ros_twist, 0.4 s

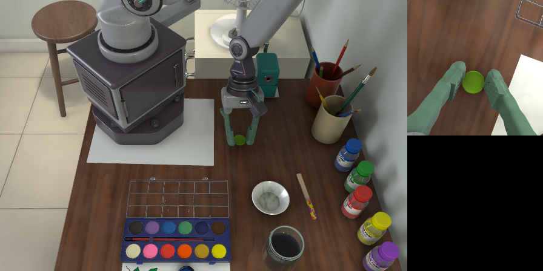R 257 89 41, 28 -25 -93, -67 -74 0, 26. Camera 543 -343 728, -41 44 -80, 72 70 1

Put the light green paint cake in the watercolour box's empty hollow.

twist: {linear: {x: -0.001, y: -0.001, z: 0.002}, angular: {x: 0.00, y: 0.00, z: 0.00}}
gripper: {position: 0.023}
